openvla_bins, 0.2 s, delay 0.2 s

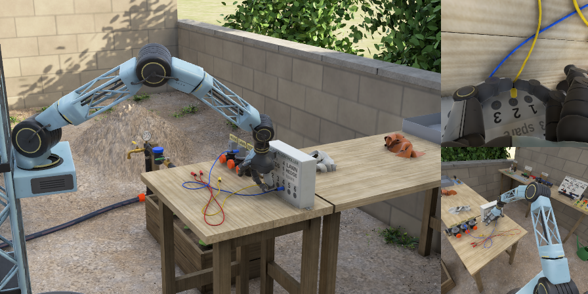R 158 153 2192, 2 80 61, -49 -52 70, 1, tips 0 -15 158, 30 105 171, 0 9 160, -30 105 171. Camera 883, 0 -95 -32

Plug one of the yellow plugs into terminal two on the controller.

132 128 129 128 128 128 0 128 128 128 128 128 128 128 128 128 128 128 128
